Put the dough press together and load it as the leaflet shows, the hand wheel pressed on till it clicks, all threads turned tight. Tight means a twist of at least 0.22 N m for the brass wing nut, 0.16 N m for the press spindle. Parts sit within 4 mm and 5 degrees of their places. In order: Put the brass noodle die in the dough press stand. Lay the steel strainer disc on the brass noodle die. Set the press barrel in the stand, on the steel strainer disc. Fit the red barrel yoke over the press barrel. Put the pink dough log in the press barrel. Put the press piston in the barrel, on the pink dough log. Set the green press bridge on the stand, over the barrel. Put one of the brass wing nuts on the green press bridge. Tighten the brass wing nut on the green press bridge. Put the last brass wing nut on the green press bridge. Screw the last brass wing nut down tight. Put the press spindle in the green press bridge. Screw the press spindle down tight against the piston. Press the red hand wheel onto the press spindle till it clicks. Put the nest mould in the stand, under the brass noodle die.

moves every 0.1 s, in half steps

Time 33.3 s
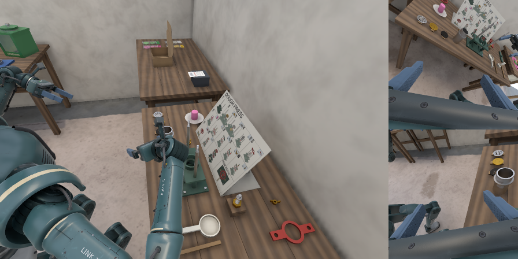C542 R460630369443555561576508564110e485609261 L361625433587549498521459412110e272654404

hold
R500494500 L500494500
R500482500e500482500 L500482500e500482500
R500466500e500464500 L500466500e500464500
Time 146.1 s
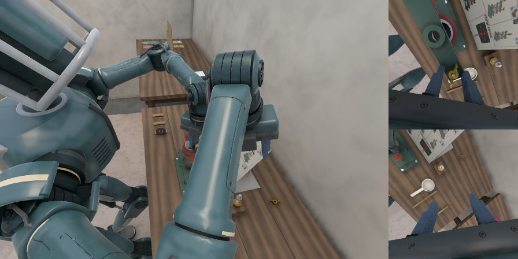C542 R535583318532594509594468491060e494565250 L509621363501600500592499460034e471571427

L500500500500500500466
hold
hold
hold
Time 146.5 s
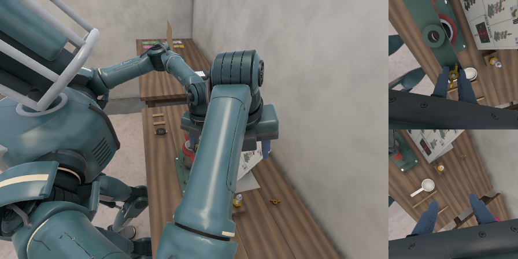C542 R535583318532594509594468491060e494565250 L509622363501600500592499460017e471571427

hold
hold
L500500500500504500500
L500500500500522500500
L500500500502542500500
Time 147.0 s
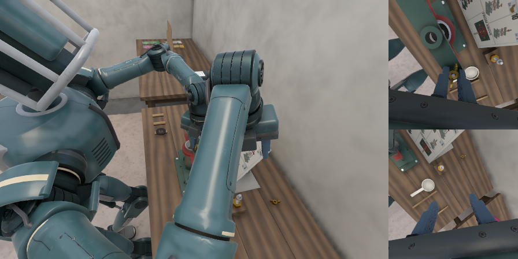C542 R535583318532594509594468491060e494565250 L509622363501600500587499451017e471571427

L500500500502554500500
L500500500500556500500
L500500500500556500500
L500500500500556500500
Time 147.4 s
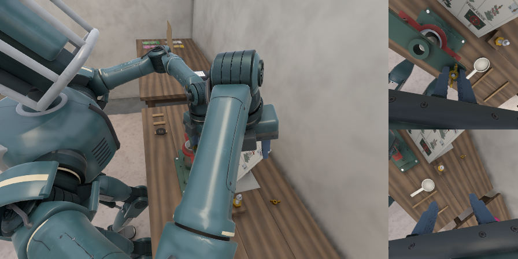C542 R535583318532594509594468491060e494565250 L509622363501600500560499420017e472573428

L500498500500556500500
L500498498500556500500
L500498498500556500500
L500498498500556500500
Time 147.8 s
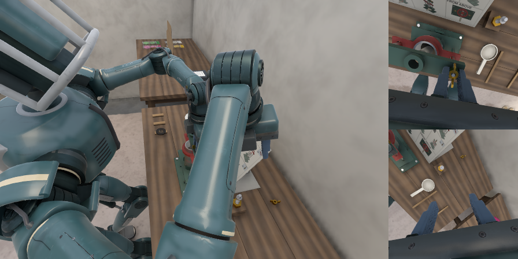C542 R535583318532594509594468491060e494565250 L509622363501600500525500403017e472574428

L500498498500556500500
L500498498500556500500
L500500498500556500500
L500500498500554500500
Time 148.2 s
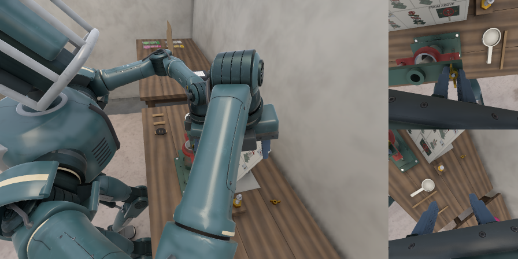C542 R535583318532594509594468491060e494565250 L509622363500600500486501401016e473576427

L500500498498544500500
L500500500500482500500
hold
hold
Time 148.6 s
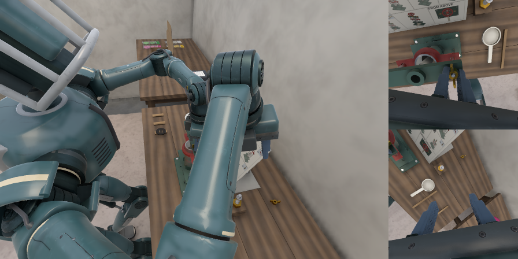C542 R535583318532594509594468491060e494565250 L509622363500600501488501401016e473576427

hold
hold
L500500500500504500500
L500500500500510500500
L500500500500510500500
